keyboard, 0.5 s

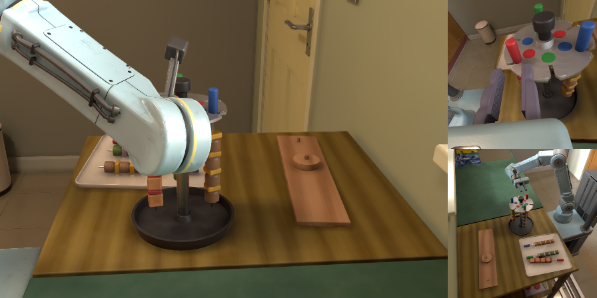R -89 247 677, -16 18 97, 99 1 16, 23. Base. Camera 510, 1 42 91, 100 -2 0

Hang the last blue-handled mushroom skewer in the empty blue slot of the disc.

> d3 r1 s26 B 0 27 0.0
